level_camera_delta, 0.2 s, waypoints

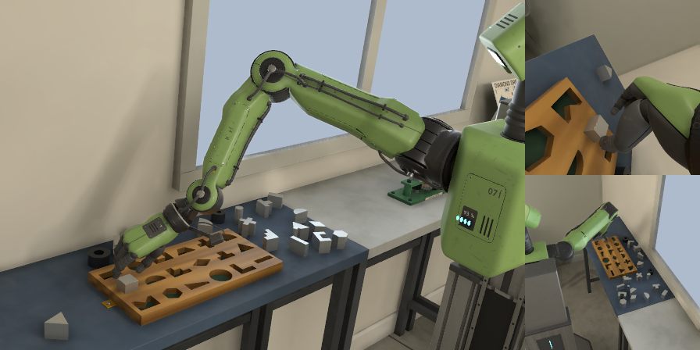R -194 717 1196, -40 88 25, -69 -11 -71, 26, tips 15 18 124, 15 76 125, 6 43 74, -10 40 66. Camera 786, 4 37 93, 99 -12 0

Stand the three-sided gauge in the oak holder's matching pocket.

R500491500498500502500t500500500i500500500m501501500r500500500
